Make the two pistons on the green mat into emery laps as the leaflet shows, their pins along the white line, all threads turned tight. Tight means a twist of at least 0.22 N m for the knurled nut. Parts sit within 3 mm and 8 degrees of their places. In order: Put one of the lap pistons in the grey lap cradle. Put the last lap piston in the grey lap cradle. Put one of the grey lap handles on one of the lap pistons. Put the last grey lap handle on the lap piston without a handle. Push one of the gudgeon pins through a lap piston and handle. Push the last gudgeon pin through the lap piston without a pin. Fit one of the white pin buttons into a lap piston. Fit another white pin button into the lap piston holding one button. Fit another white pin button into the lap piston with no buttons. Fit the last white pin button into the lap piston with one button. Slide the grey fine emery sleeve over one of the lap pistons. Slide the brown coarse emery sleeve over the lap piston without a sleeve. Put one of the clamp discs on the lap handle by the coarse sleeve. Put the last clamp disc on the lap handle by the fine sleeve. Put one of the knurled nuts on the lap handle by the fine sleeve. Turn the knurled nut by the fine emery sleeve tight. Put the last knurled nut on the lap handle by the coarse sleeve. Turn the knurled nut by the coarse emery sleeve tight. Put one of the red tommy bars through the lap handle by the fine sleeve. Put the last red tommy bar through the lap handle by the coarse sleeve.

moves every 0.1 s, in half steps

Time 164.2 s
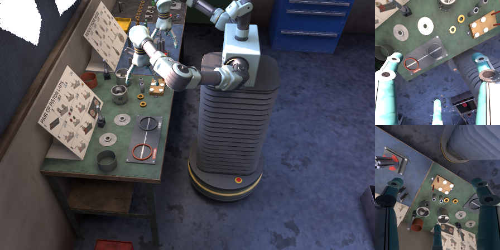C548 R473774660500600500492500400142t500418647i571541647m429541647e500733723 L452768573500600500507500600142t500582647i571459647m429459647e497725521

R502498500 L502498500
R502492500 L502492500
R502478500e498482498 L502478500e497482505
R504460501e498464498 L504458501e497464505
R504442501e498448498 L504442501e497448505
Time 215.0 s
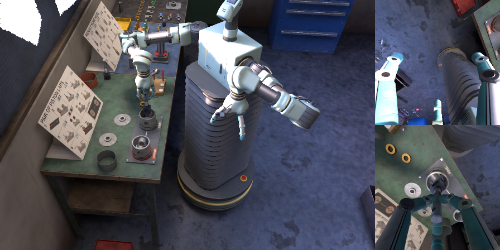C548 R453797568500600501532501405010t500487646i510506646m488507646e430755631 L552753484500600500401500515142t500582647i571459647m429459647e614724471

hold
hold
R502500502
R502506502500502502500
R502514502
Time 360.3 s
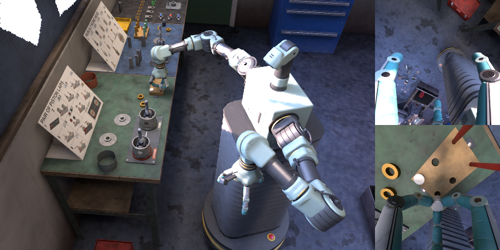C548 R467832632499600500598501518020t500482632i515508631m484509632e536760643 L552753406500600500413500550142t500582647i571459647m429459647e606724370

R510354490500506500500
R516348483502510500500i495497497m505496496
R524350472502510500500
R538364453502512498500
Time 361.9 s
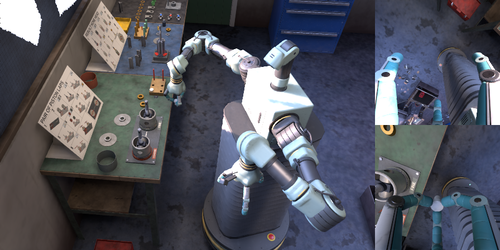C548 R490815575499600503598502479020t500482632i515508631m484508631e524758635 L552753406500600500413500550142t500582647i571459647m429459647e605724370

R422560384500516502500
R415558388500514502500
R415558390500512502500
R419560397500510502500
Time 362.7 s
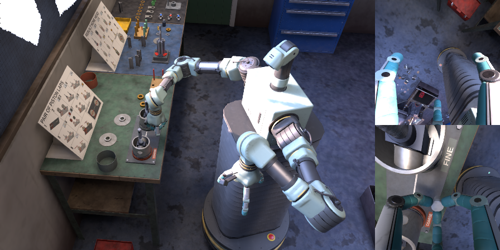C548 R466836543499600504595502467020t500482632i515508631m484508631e502775602 L552753405500600500413500550142t500582647i571459647m429459647e606724370

R493534492
R498518500
R500508502
hold
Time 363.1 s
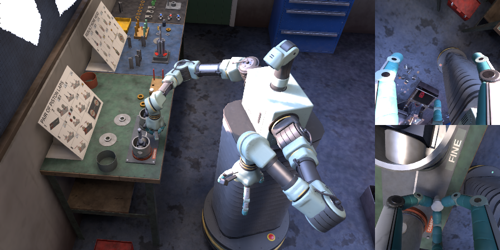C548 R465840542498600504594503467020t500482632i515508631m484508631e502778600 L553753405500600500413500550142t500582647i571459647m429459647e606724370

R502498502500502502500m505497498
hold
hold
hold
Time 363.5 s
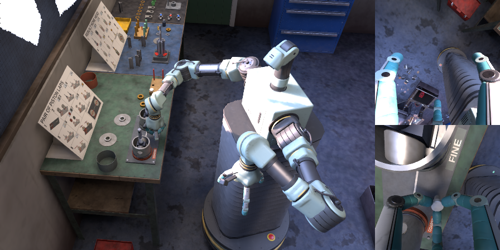C548 R465840542498600504594504467020t500482632i515508631m484508632e502778601 L553753405500600500413500550142t500582647i571459647m429459647e606724370

hold
hold
R502498502
R501498504
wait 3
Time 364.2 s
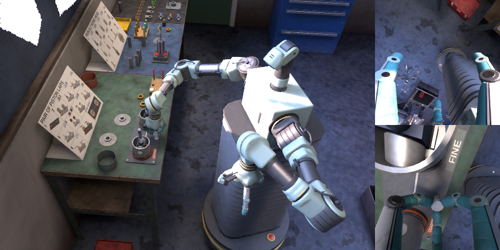C548 R465840542498600504594504467020t500482632i515508631m484508632e502778601 L553753405500600500413500550142t500582647i571459647m429459647e606724370

R502508500494500499500
R502516500490500498500
R502516500490500500500
hold
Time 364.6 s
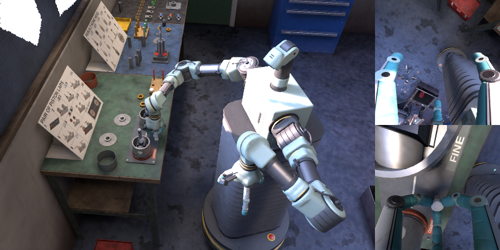C548 R465843542498600499594502466020t500482632i515508631m484508632e503780602 L553753405500600500413500550142t500582647i571459647m429459647e606724370

hold
hold
hold
Rt500503498i496498498m504497497
Rt500501499i499499499m501499499
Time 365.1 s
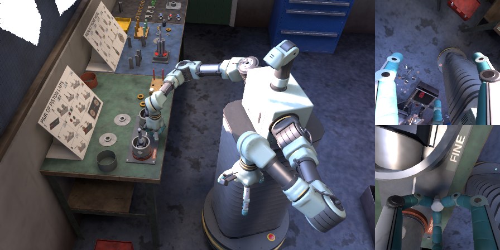C548 R465843542498600499594502466020t500482631i515508631m484508632e504780603 L553753405500600500413500550142t500582647i571459647m429459647e606724370

Rt500499500i501500500m499500500
Rt500498500i502501500m498501500
Rt500497500i503502500m497502500
Rt500496500i504502500m496502500
Rt500492501i507505501m493505501
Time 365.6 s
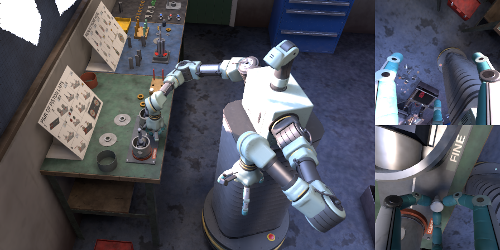C548 R465843542498600499594502466026t500479632i518509631m482510632e504780602 L553753405500600500413500550142t500582647i571459647m429459647e606724370

Ri506504501
hold
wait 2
Ri501501500
hold
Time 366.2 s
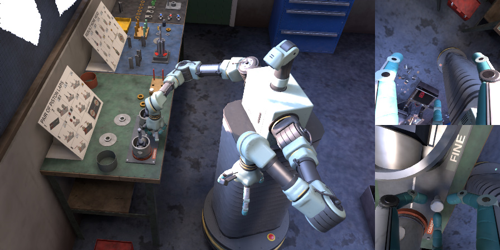C548 R465843542498600499594502466041t500471632i525514632m475514633e504780602 L553753405500600500413500550142t500582647i571459647m429459647e606724370

R502496502505500513500
R502494502510500529500
R504494503518500549500
R504492501525500566500
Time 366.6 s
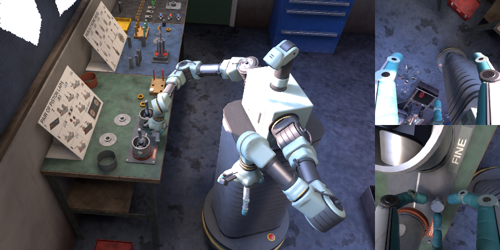C548 R464843542485599504593516467042t500471632i525514632m475514633e505781603 L553753405500600500413500550142t500582647i571459647m429459647e606724370

R504492501529500577500e511536488
R502490498528500581500e513550478
R500492498528500583500
R500492498528500583500
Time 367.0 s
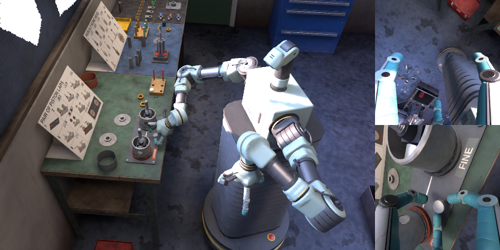C548 R463841543440577521573564475042t500471632i525515632m475514633e507787601 L553753405500600500413500550142t500582647i571459647m429459647e606724370

R500492498528500579500
R500492500526500573500
R502494500521500557500
R502494500514498542500
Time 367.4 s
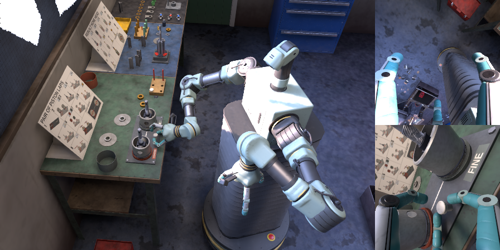C548 R462840543416545529543589485042t500471632i525515632m475514633e511799595 L553753405500600500413500550142t500582647i571459647m429459647e606724370

R502496500509498524500
hold
R502498502501500504500
hold
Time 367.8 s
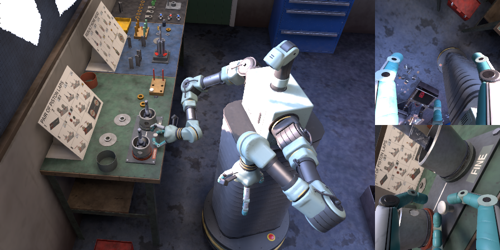C548 R462839543412538530536593488042t500471632i525515632m475514633e512801594 L553753405500600500413500550142t500582647i571459647m429459647e606724370

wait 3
R501498504t500506500i496498500m504497500
R501496504
Ri496498500m504498500
Rt500503500i496498500m505498500
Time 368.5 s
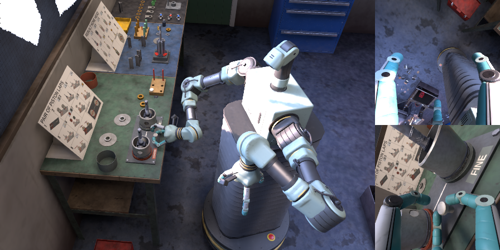C548 R462839543412538530536593488033t500476632i522513632m478512633e512801594 L553753405500600500413500550142t500582647i571459647m429459647e606724370

Ri496498500m505498500
Rt500503500i496498500m504497500
Rt500503500i501500500m500500499
Rt500503500m500500499
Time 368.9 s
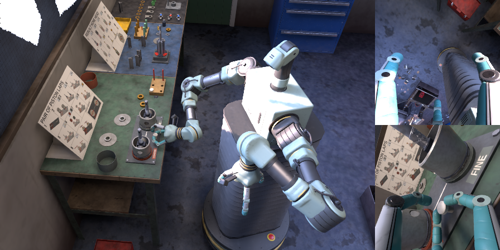C548 R462839543412538530536593488026t500479633i519511633m482510633e512801594 L553753405500600500413500550142t500582647i571459647m429459647e606724370

Rt500504500i501501500
Rt500504500
Rt500504500
Rt500504500
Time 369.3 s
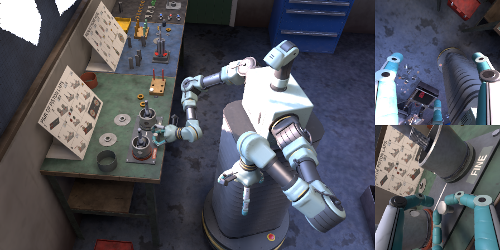C548 R462839543412538530536593488024t500485633i521512633m482510632e512801594 L553753405500600500413500550142t500582647i571459647m429459647e606724370

Rt500503500
Rt500504500
hold
Rt500504500
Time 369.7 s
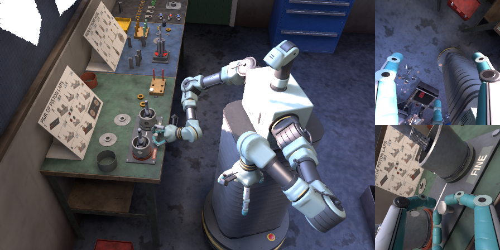C548 R462839543412538530536593488021t500489633i521512633m482510632e512801594 L553753405500600500413500550142t500582647i571459647m429459647e606724370

Rt500504500
Rt500504500
hold
Rt500501498i496498498m503498498
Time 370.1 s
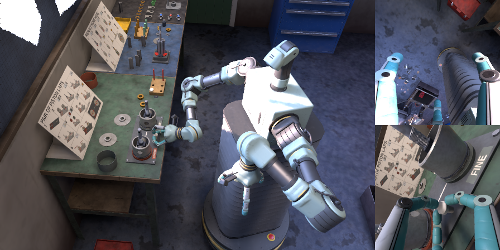C548 R462839543412538530536593488018t500494633i521512633m482510632e512801594 L553753405500600500413500550142t500582647i571459647m429459647e606724370

Rt500502497i492496496m507496496
Rt500505495i489494493m511494493
hold
Rm510497495
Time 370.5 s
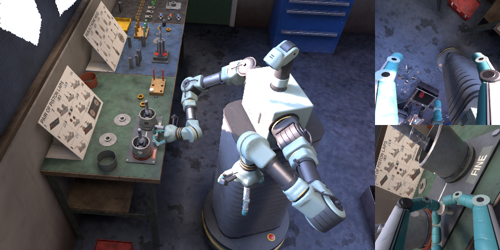C548 R462839543412538530536593488012t500496629i518509631m483507631e512801594 L553753405500600500413500550142t500582647i571459647m429459647e606724370

R502488502
R502472502t500502499i491497496
R504442509m509497495
R510412520
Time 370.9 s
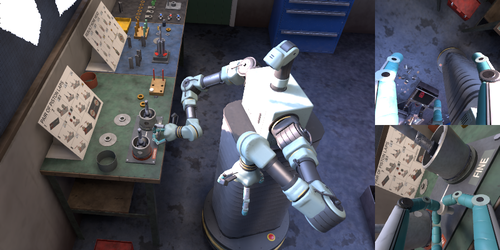C548 R462835543412538530536593488012t500497629i518508631m484507631e512801595 L553753405500600500413500550142t500582647i571459647m429459647e606724370

R525402548i490498495e516484552
R542410584e532478582
R547430616501504496500e543464607
R543452638500510490500e547446618
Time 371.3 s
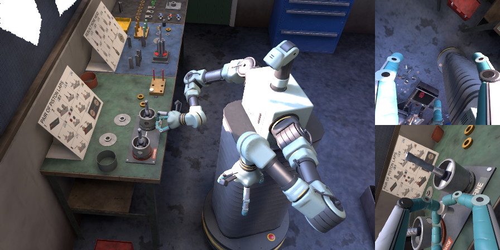C548 R467821554413539530537592488012t500497629i518508631m484507631e517797607 L553753405500600500413500550142t500582647i571459647m429459647e606724370

R520468649501520478500e536424612
R493482654499530465500
R471488649493542454500
R460494641485550444500
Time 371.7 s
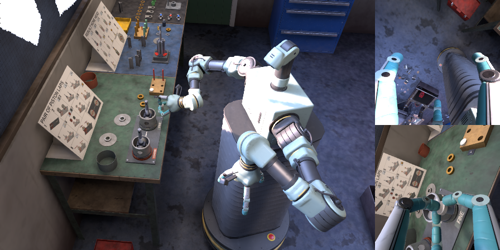C548 R469818576423550539547587483012t500497629i518508631m484507631e522784624 L553753406500600500413500550142t500582647i571459647m429459647e606724370

R466496624474558439500
R478494606464562439500i490499495
R489498582453566443500
R494502558445568448500
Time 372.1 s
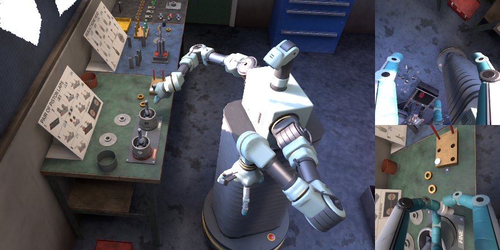C548 R464819599464580549562559449012t500497629i518509631m483507631e522772630 L552753406500600500413500550142t500582647i571459647m429459647e606724370

R494512529436570454500i490498495
R491522506428570463500
R483532482420570471500
R475540464416570481500m510498495
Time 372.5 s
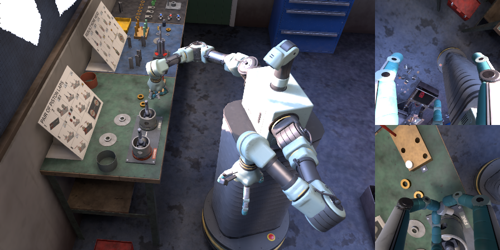C548 R464822601498597526547524415012t500497629i518509631m483507631e520769630 L553753406500600500413500550142t500582647i571459647m429459647e606724370

R464550456418566491500
R456560454425562499500
R457560462438550503500
R466554475456536507500
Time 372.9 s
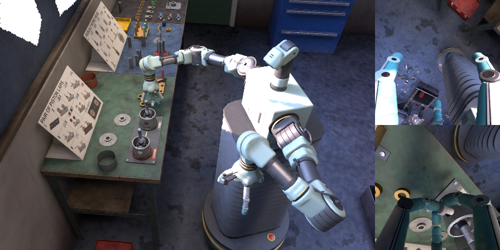C548 R457832592504597475509475404012t500497629i518509631m483507631e522775628 L553753406500600500413500550142t500582647i571459647m429459647e606724370

R480540486474522507500
hold
hold
hold
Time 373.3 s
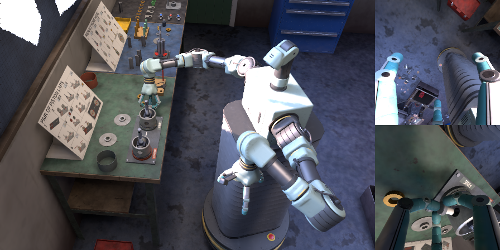C548 R454837590499593464501464407012t500497629i518509631m483507631e523779628 L553753406500600500413500550142t500582647i571459647m429459647e606724370

hold
R502498500
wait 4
R502496498
R503496496
hold
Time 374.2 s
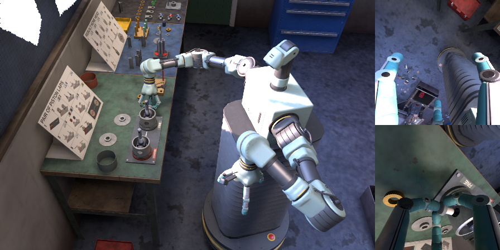C548 R454837590499593464501464407012t500497629i518509631m483507631e523779628 L553753406500600500413500550142t500582647i571459647m429459647e606724370

hold
hold
R503496496508500500500
R502496492518500500500i490499495m511498494
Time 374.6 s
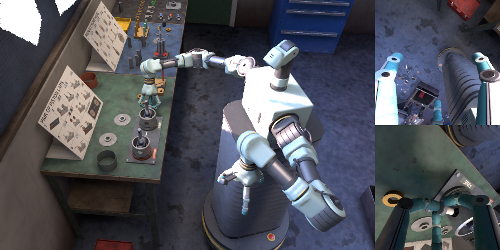C548 R454837589499594466501466406012t500497629i518509631m483507631e523779628 L553753406500600500413500550142t500582647i571459647m429459647e606724370

R501496484521500498500
R501496478
R503498478508500500500
R502498482i490498495
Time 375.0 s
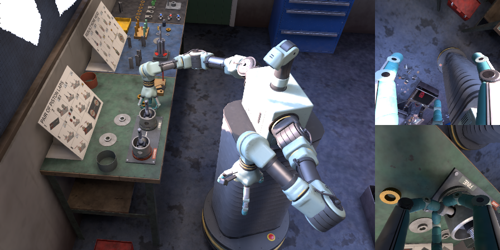C548 R454837586499597474501474403012t500497629i518509631m483507631e521779626 L552753406500600500413500550142t500582647i571459647m429459647e606724370

R502498490502500500500
hold
hold
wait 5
R500498498500502500500
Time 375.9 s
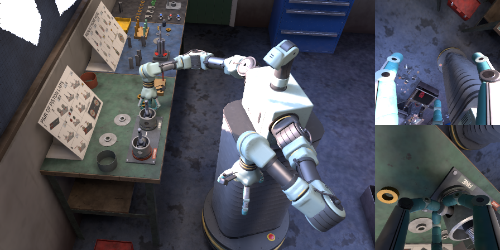C548 R454837585499597474501474403012t500497629i518509631m483507631e520779625 L553753406500600500413500550142t500582647i571459647m429459647e606724370

R501498494
R500498492t500501499
R500498490
R500498488
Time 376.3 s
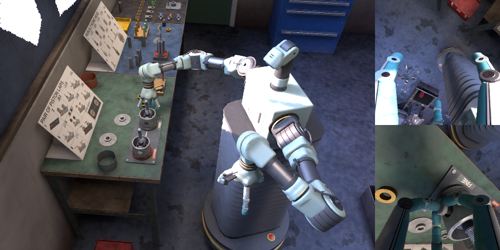C548 R454838584499597474500474403012t500497629i518509631m483507631e520779625 L553753406500600500413500550142t500582647i571459647m429459647e606724370

R500498488
R500498488
R502498490
hold
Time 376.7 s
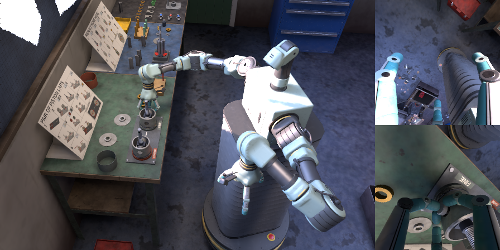C548 R453838582499597474500474403012t500497629i518509631m483507631e519780624 L553753406500600500413500550142t500582647i571459647m429459647e606724370

hold
R502498498
Rt500501500
Rm511499494
hold
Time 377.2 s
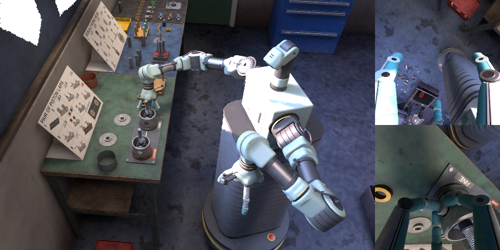C548 R453838582499597474500474403012t500497630i518509631m483507631e519780624 L553753406500600500413500550142t500582647i571459647m429459647e606724370

hold
Rt500499500i503502499m497502499
Rt500499500
Rt500501500i507504504m494504504
Rt500501500i506505503m494505503
